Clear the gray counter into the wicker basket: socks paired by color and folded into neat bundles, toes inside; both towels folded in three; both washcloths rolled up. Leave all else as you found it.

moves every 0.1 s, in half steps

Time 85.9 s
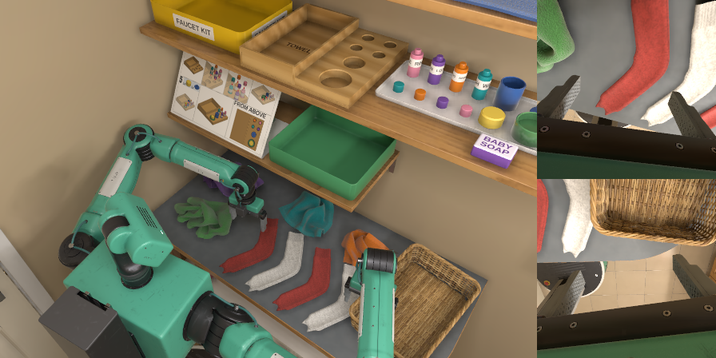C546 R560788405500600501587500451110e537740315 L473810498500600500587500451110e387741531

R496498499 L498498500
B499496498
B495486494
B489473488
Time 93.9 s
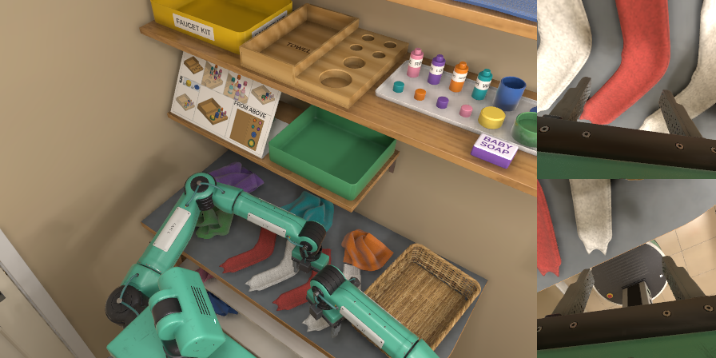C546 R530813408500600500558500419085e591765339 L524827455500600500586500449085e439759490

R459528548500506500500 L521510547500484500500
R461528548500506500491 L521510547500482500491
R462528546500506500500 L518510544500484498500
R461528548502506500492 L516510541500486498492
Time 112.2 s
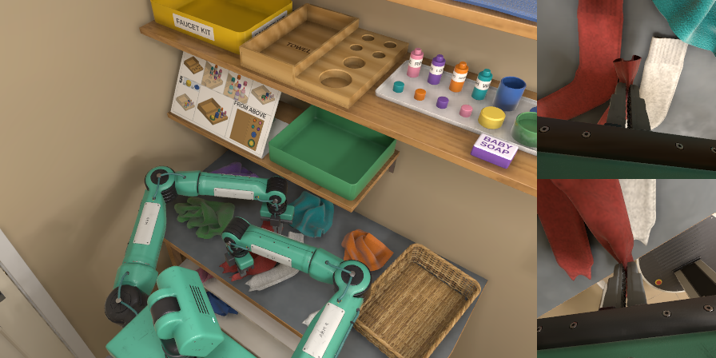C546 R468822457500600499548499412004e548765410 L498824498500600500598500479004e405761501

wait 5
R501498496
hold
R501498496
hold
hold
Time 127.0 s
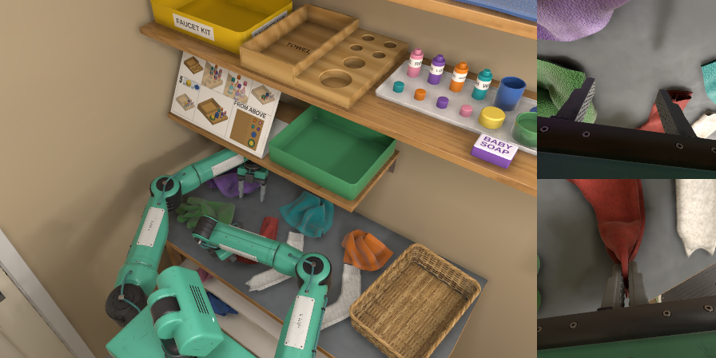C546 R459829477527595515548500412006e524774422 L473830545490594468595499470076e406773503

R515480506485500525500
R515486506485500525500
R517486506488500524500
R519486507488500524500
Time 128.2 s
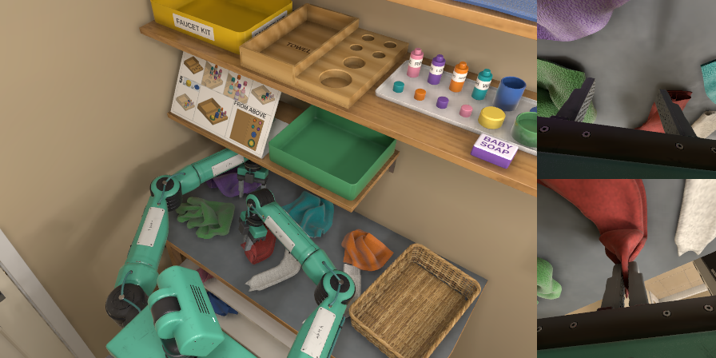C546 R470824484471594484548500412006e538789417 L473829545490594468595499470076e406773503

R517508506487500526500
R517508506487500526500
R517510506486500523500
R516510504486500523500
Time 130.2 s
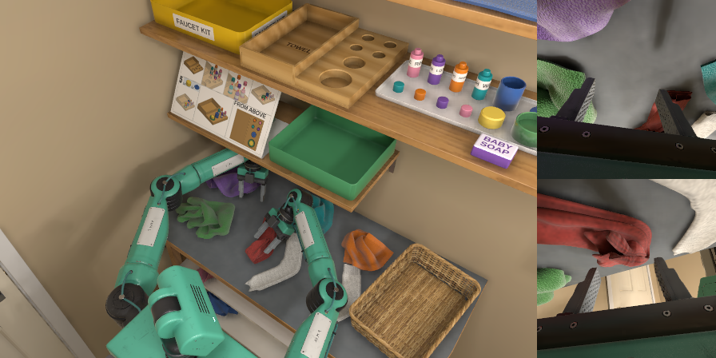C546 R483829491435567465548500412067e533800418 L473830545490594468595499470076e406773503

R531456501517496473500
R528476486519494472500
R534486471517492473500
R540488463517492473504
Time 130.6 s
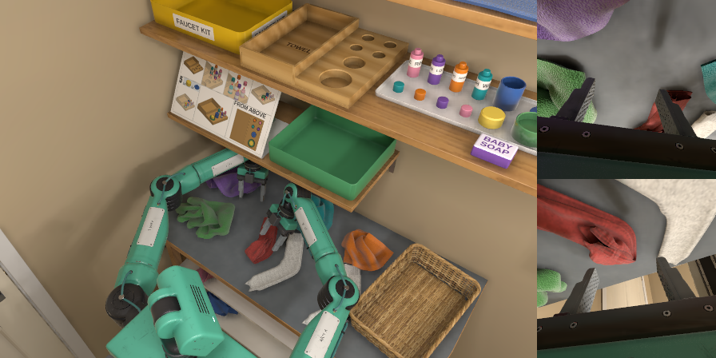C546 R490822488454585473552501415076e541792415 L473830545490594468595499470076e406773503

R546492450517490473500
R550492438519490472503e574476452
R556494423519490472500e580472444
R556494415516492475500
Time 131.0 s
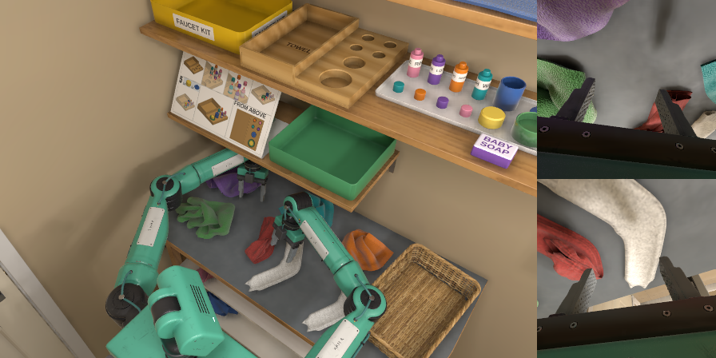C546 R502821474476596484558501419079e557787404 L473830545490594468595499470076e406773503

R548498417514494479500
R538498431508494484500
R520498460504496491500
R506498485
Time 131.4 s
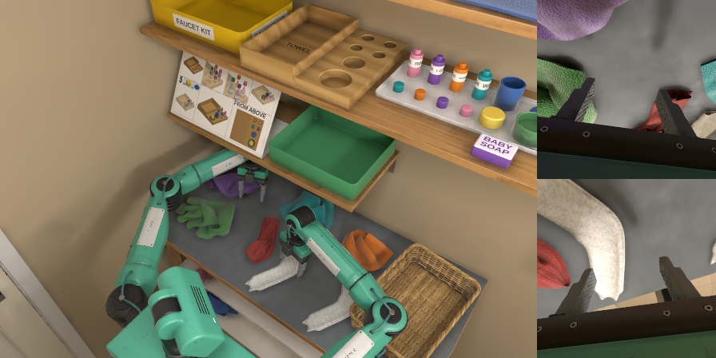C546 R509821462486599490561501421079e569785393 L473829545490594468595499470076e406773503

hold
hold
L520498476491498502500
L542498457482496506504
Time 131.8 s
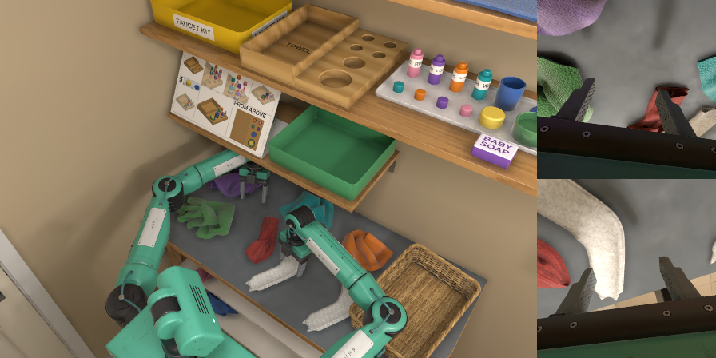C546 R508821462486598490561500421079e569785393 L474830543490593465596499471076e407774503

L552502449479494509500
L551506445477494509500
L544512441476494506500
L535514441478494505500
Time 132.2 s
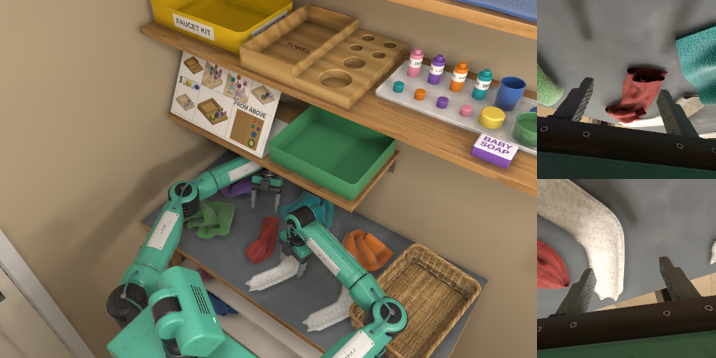C546 R509821462486598489561500421079e569785393 L486832530487584447597500476080e420779501

L526518438478494505500
L517518442480496505500
L507512463487498503500
L501502486
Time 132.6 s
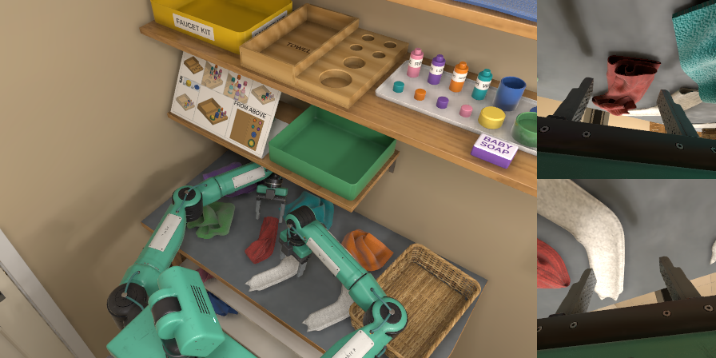C546 R509821462486598489561500421079e569785393 L490835521486577437598500478080e422784500

hold
hold
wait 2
L499502498
L500506498
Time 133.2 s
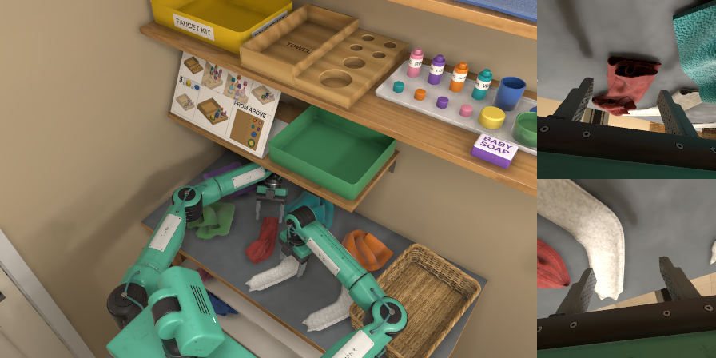C546 R509821462486598490561500421079e569785393 L490836521486577437598500478080e422784500

L500508498
L499508496
L499508498
L499508498
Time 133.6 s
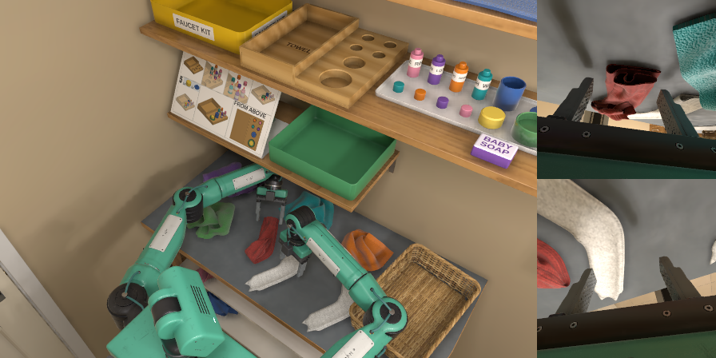C546 R509821462486598490561500421079e569785393 L490838521486577437598500478080e422785500

L500510498
L500510498
L499508498
L499508498
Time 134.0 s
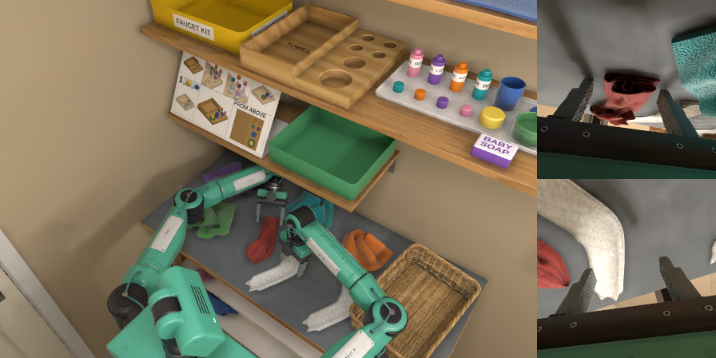C546 R509821462486598490561500421079e569785393 L490841521486577437598500478080e423787500

L499510498
L499498498
hold
hold
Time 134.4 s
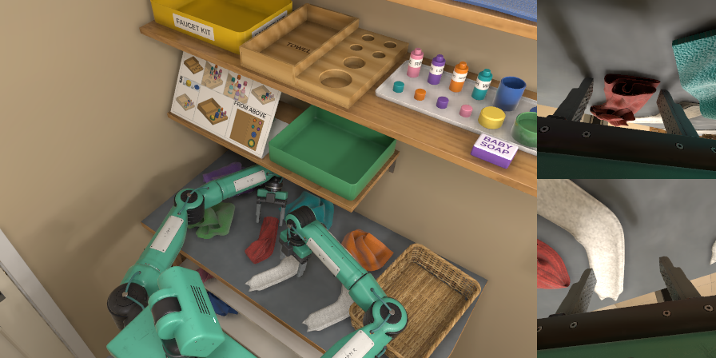C546 R509821463486598489561500421079e569785393 L490841521486576437598500478080e423787500

hold
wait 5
L501500496
hold
hold
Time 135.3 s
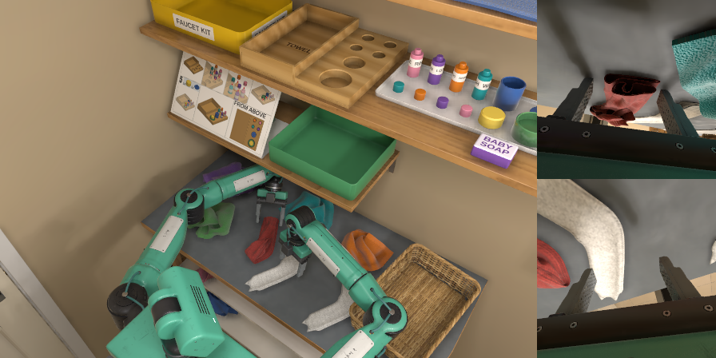C546 R509821462486598490561500421079e569785393 L490841521486577437598500478080e423787500

L499500496500500500460
hold
hold
hold
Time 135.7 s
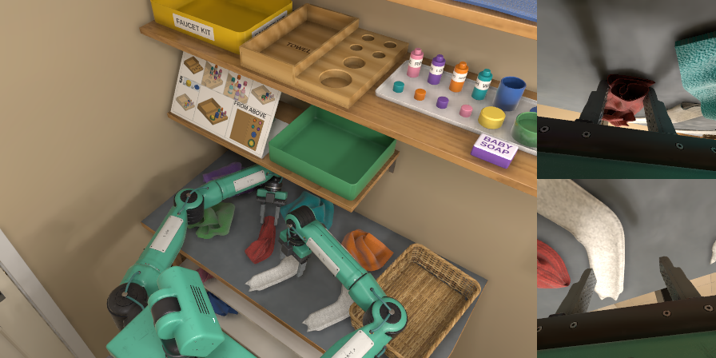C546 R508821462486598489561500421079e569785393 L489841522486576437598500478041e423787500

hold
hold
L501500496500500500490
L501500496500500498490
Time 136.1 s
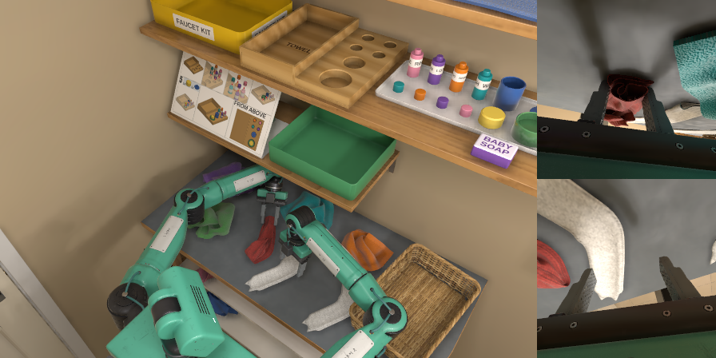C546 R509821462486598490561500421079e569785393 L489841521485576437598501478032e423787500

L501498496500500498490
L501500496500500500490
L501500496500498500490
L501500496500498500490
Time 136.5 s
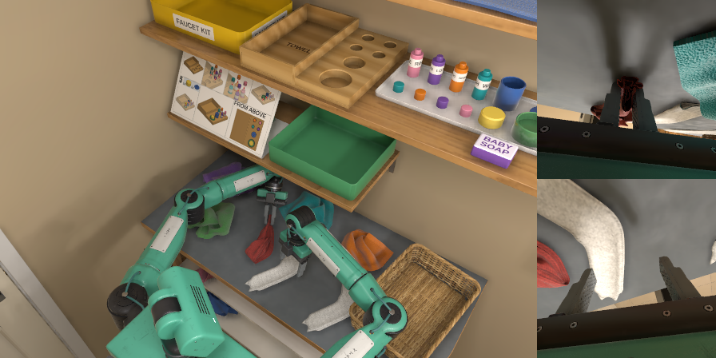C546 R509821462486598490561500421079e569785393 L489841521485576437598501478014e423787500

L501500496500500498493
L501500496500500498494
hold
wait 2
L499498496
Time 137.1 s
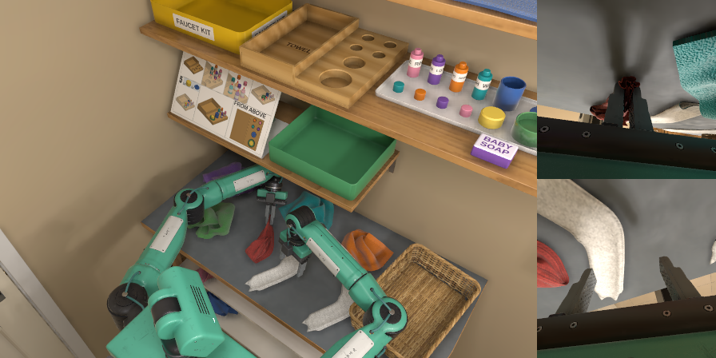C546 R509821462486598490561500421079e569785393 L490841521486576437598500478008e423787500

hold
hold
L500500498
hold
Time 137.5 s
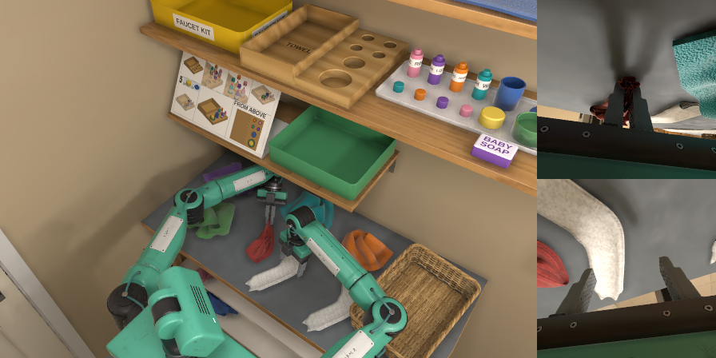C546 R509821462486598490561500421079e569785393 L490841521486576437598500478008e423787500

hold
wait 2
L499500496502500500500
hold
hold
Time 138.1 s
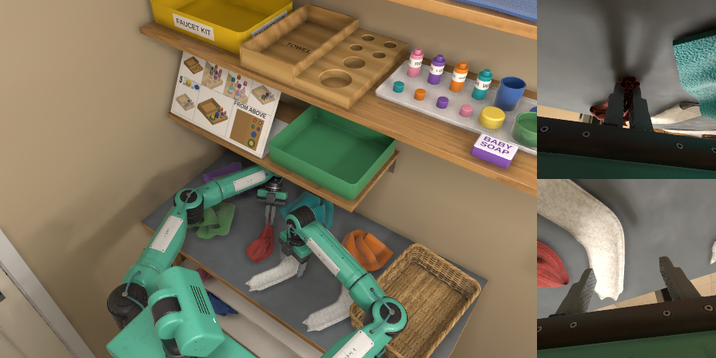C546 R509821462486598490561500421079e569785393 L490841521486577438598500478008e423787500

hold
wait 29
L499488496506502500500
L500480494511504497500
L498472491516506496500
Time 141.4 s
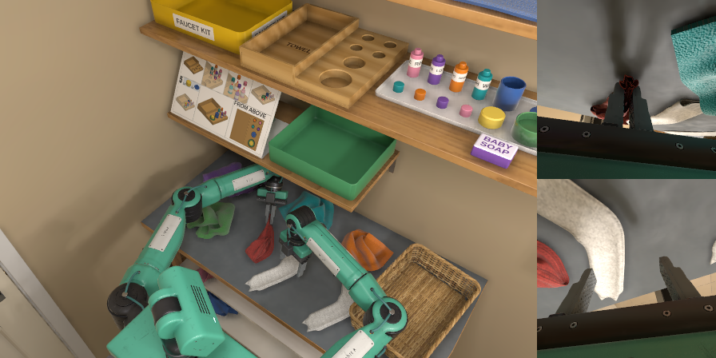C546 R509821463486598489561500421079e569785393 L490839521486579441597500477008e420785501

L496470491520508495500
L494468490522508493500
L493470486525510492500
L494474484527510490500
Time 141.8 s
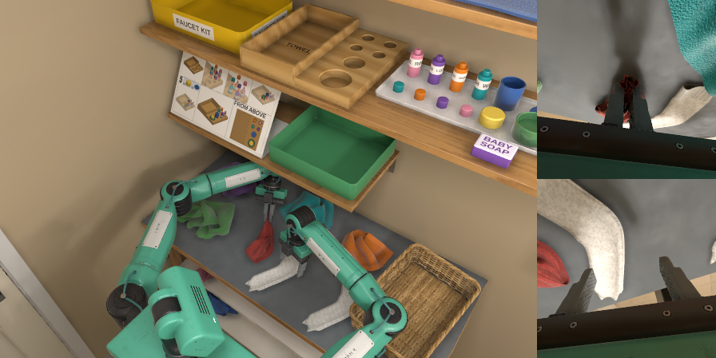C546 R509821462486598489561500421079e569785393 L489833519487589456595500470008e412778502

L492476482527510490500
L491478479525510492500
L491480477525510490500
L491482477525510490500
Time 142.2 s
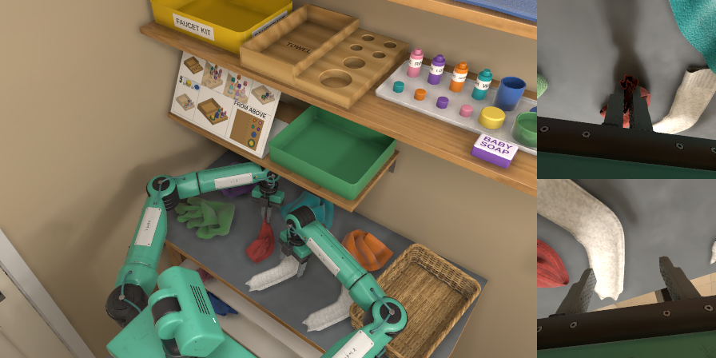C546 R509821462486598489561500421079e569785393 L487829516490596473593500464007e402773503

L490482475525510490500
L490482473526508488500e461480499
L490484473526508488500e464480497
L488486472526510488500
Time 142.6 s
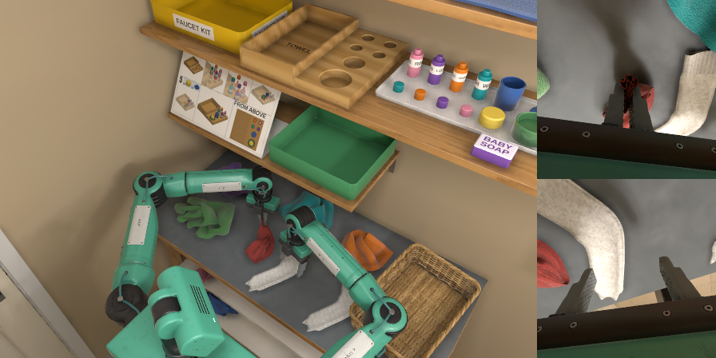C546 R509821462486598489561500421079e569785393 L485826511498600493590499457007e392768503

L488490472524510487500
L490492473524510487500
L490498473524510487500
L490502473524510485500
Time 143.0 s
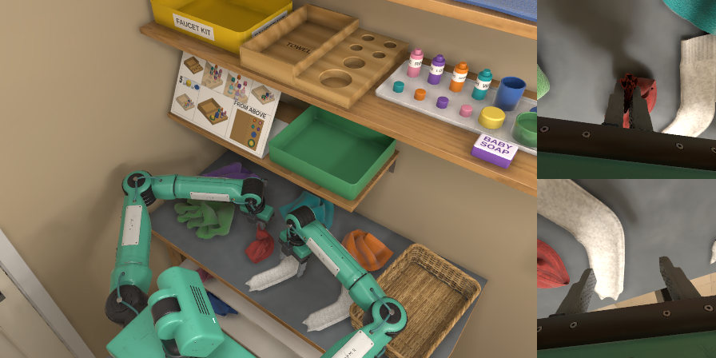C546 R509821462486598490561500421079e569785393 L483824505509599514586499449007e385767502

L490506473524510485500
L490508473522510485500
L490508473522510485500
L490510475524510485500
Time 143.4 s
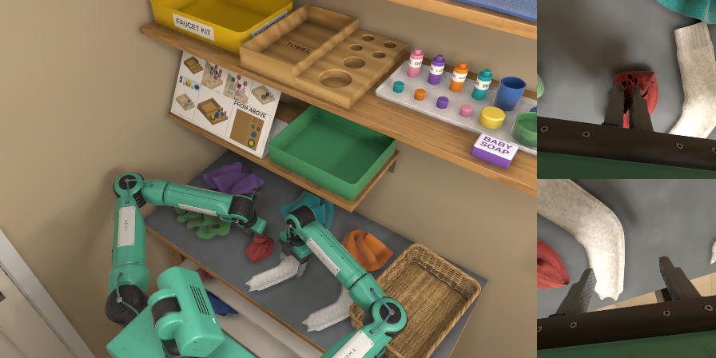C546 R509821462486598489561500421079e569785393 L481826499522593530582499443007e377768501

L491510477524510485500
L493512478523510483500
L493514478521508483500e476512498
L495514480518508484500e482512498
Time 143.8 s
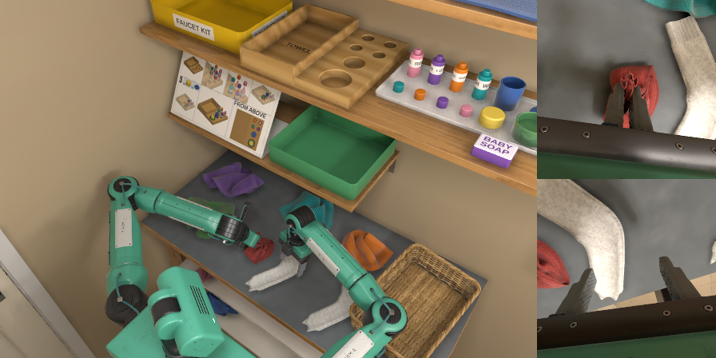C546 R509821463486598489561500421079e569785393 L479829494536583543577500437007e372771500

L494512484518508486500e484522498
L495510486513506489500
L497508489510506492500
L500506494505504495500
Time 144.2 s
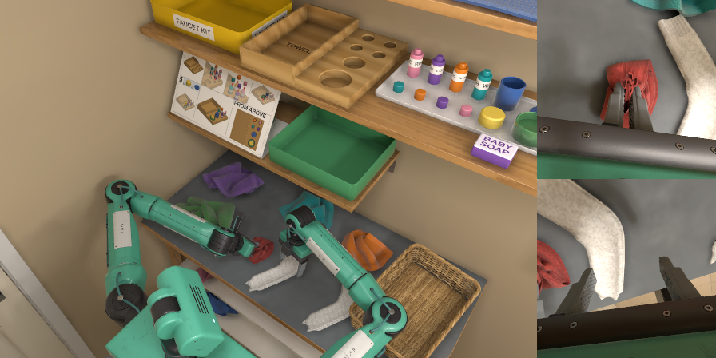C546 R508821462486598489561500421079e569785393 L478832492545574550574500433007e369775500

L501500496
hold
hold
L500498498502500500500
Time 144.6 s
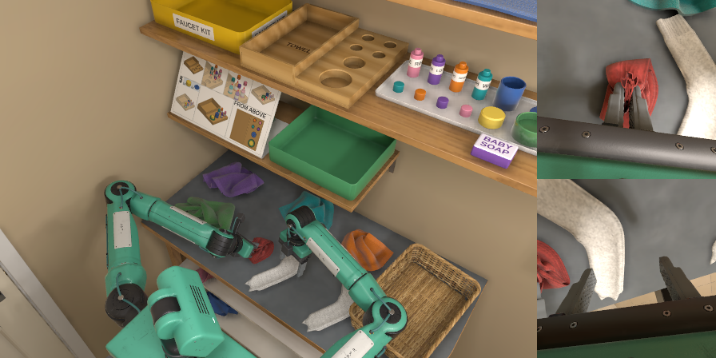C546 R509821462486598489561500421079e569785393 L478832491546573550574499432007e368775500

hold
hold
L499498496
hold
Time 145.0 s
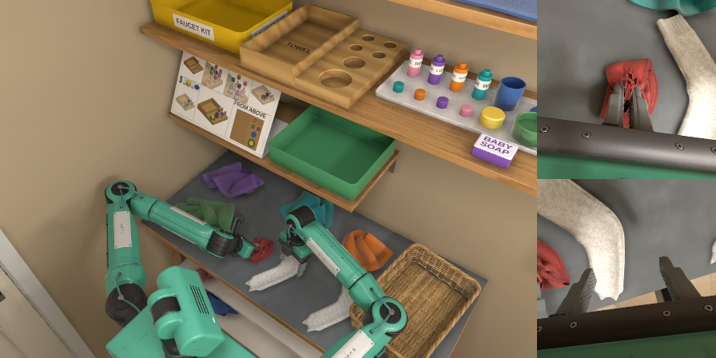C546 R509821462486598489561500421079e569785393 L478832491546573550574500432007e368775500

L500498498500500500509
L499498496
L494498490500500500534
L489496487
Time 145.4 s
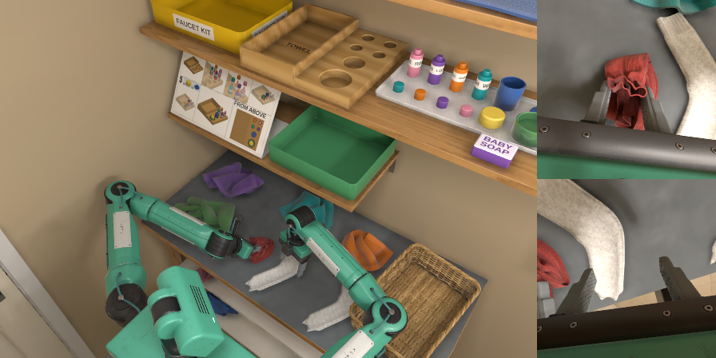C546 R509821463486598489561500421079e569785393 L477832491546573550574500432037e368776500

L487494484500500500522
L487484484494498507500
L487472484486496513511
L491462485479496517500
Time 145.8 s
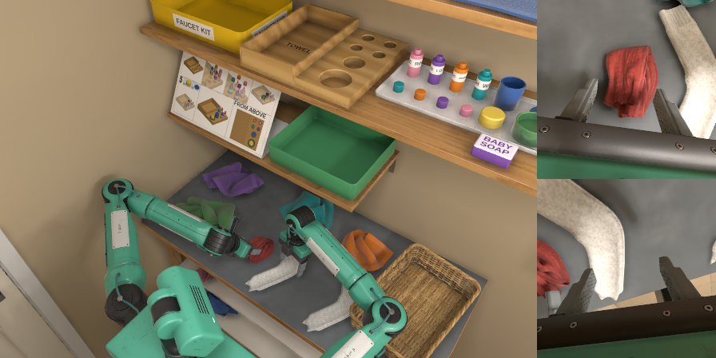C546 R509821462486598489561500421079e569785393 L474828488540579546575500434070e367773500

L491458487476496521500
L490468500474494522500
L487484517474492520500e505478497
L482494541472490520500
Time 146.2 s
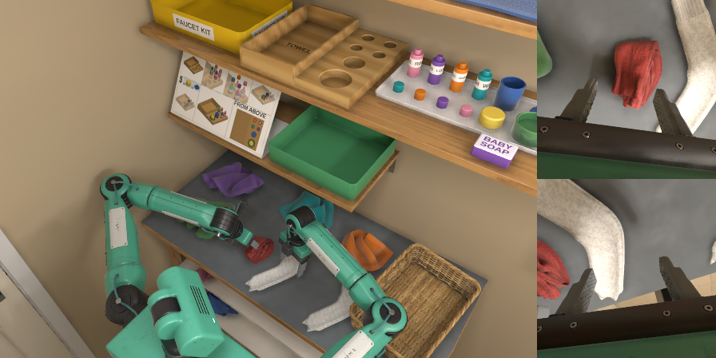C546 R509821462486598489561500421079e569785393 L472823490525592530578499438070e369766499

L477496560472490520500
L476496572474490520500
L474498578475490518500
L475498576475488518500
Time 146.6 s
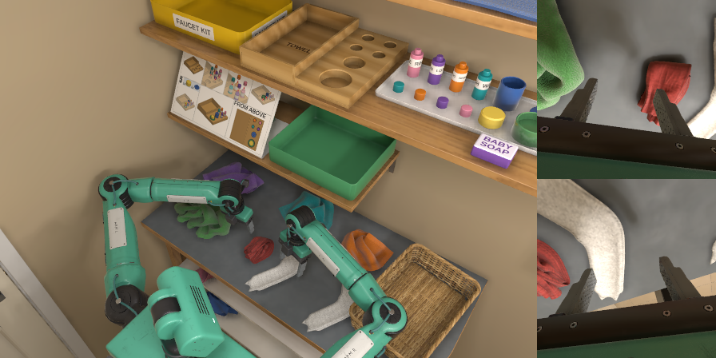C546 R509821463486598490561500421079e569785393 L467822504511598514582499443070e367767499

L474500570475488516500
L478504565478488515500
L478506565478486513500e525500506
L478510563479484511500
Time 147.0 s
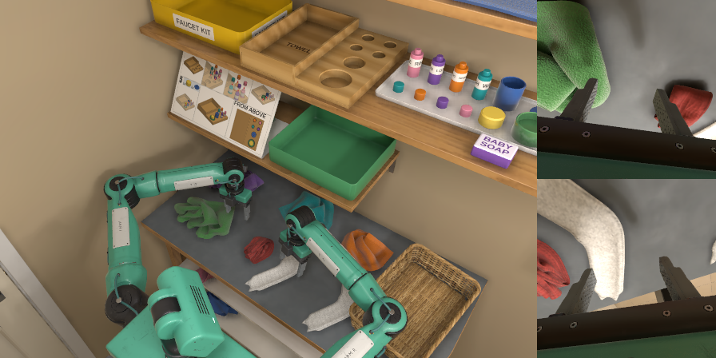C546 R509821462486598490561500421079e569785393 L460824522498600493589499454070e371768500

L479514561479486511500
L481514551483488510500
L486512540487490509500
L493506521
